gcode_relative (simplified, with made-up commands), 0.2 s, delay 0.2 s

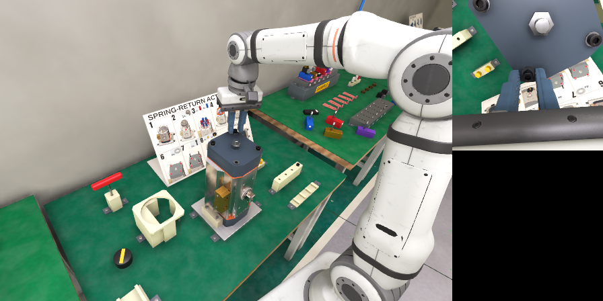R 513 27 1046, 0 0 -100, 26 97 0, 19. Base. Camera 59 390 1451, 61 -46 -65, -54 -84 8

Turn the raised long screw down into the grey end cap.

G91 G1 X0.0 Y0.0 Z0.0 A0.0 B0.0 C-0.1 S7.9
